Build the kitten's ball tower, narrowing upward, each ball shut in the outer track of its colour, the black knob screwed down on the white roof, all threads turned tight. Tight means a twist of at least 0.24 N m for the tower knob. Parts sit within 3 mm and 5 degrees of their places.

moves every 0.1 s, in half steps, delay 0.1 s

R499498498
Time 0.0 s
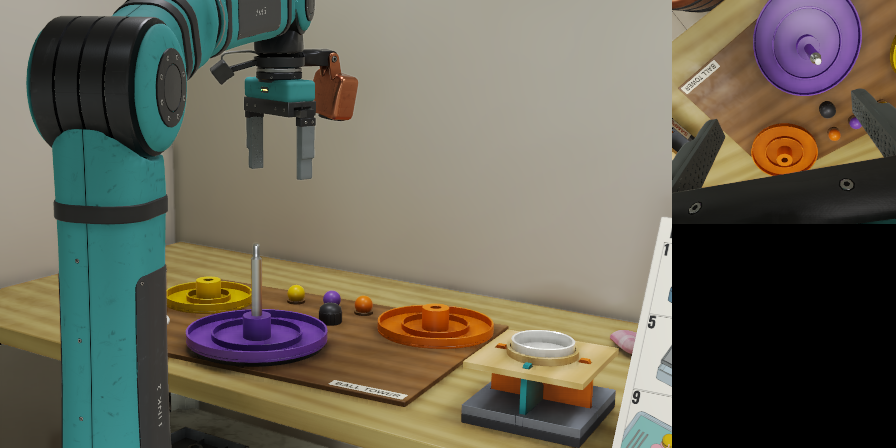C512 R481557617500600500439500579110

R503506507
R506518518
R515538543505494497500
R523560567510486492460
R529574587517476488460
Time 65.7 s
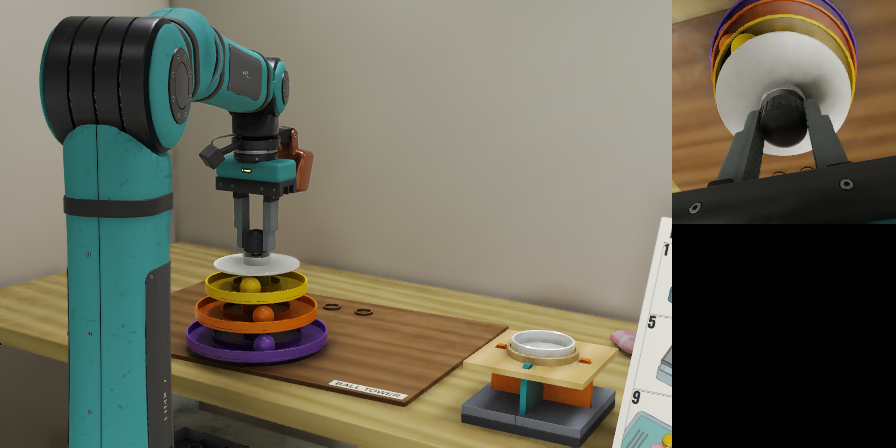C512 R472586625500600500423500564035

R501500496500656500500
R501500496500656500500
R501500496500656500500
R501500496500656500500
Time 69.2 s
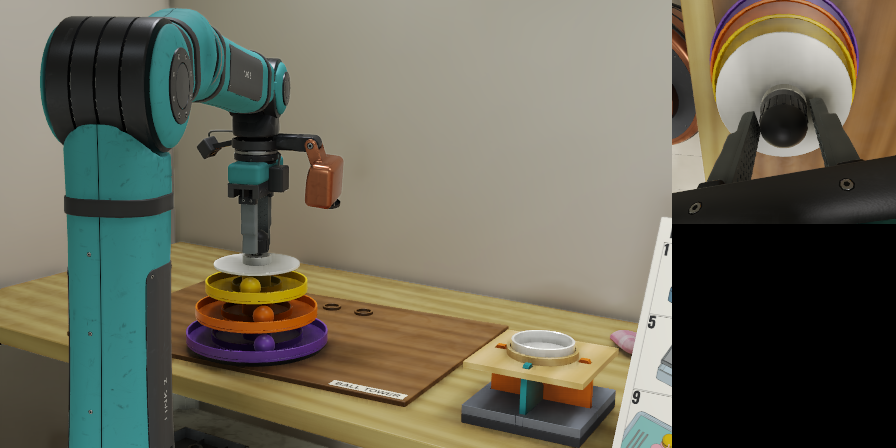C512 R472587625500600500506500600045

R501498496500348500500
R499498498502350500500
R500496498502350500500
R499496498502350500500
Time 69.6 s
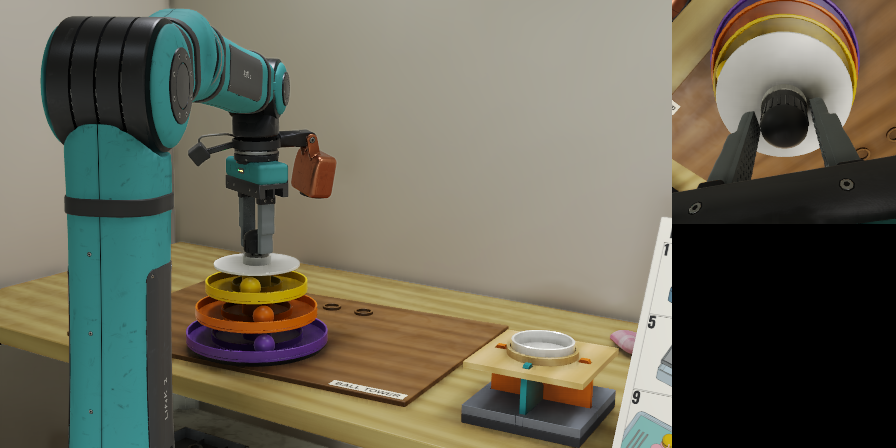C512 R472587625500600500432500573045

R500496498502348500500
R499498498502348500500
R501498496502348500500
R501498496500348500500
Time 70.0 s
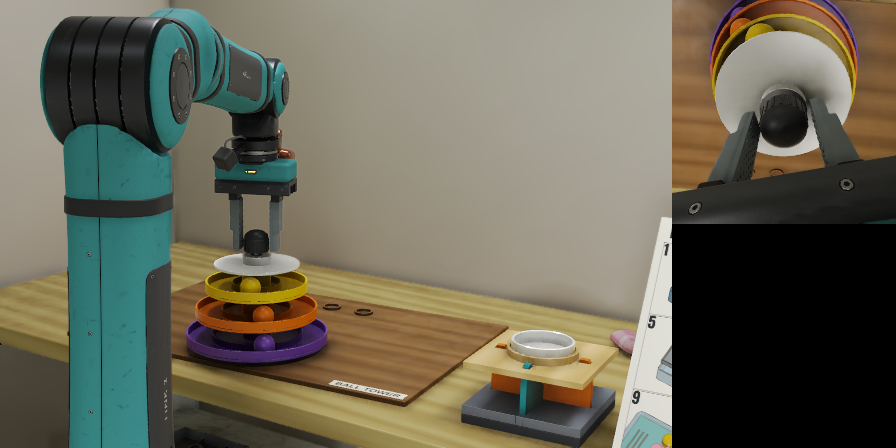C512 R472587625500600500400500501045

R501496496500350500500
R500498498500350500500
R499498498500350502500
R499498498500348502500
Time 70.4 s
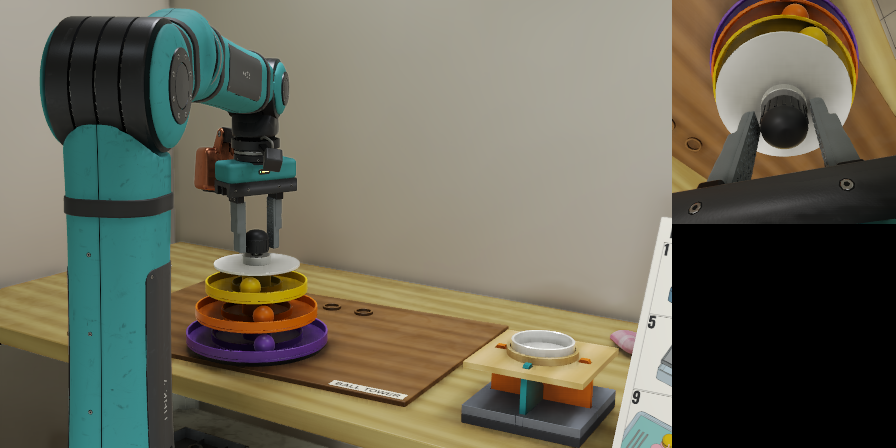C512 R472587625500600500430500428045

R499498498500348502500
R500496498502348500500
R500496498502348500500
R500496498502350500500
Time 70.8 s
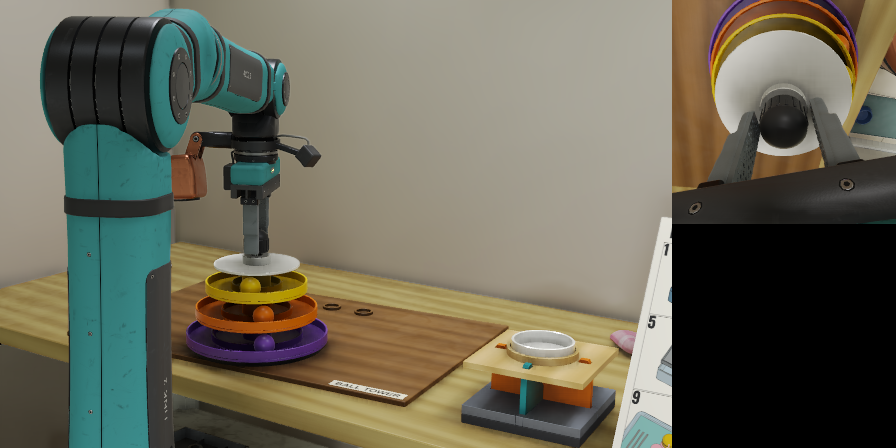C512 R472587625500600500504500400045

R500498498500350500500
R500498498500350500500
R499498498500356500500
R499498496500392500500
